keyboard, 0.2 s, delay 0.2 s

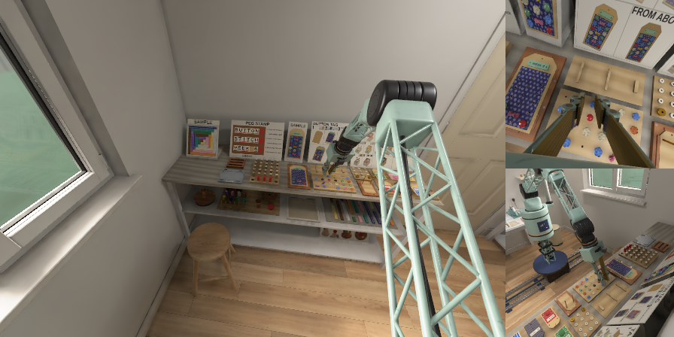R 486 759 1007, -1 93 38, 100 1 0, 26. Base. Camera 821, 0 59 81, 100 0 0

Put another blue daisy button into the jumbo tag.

> d1
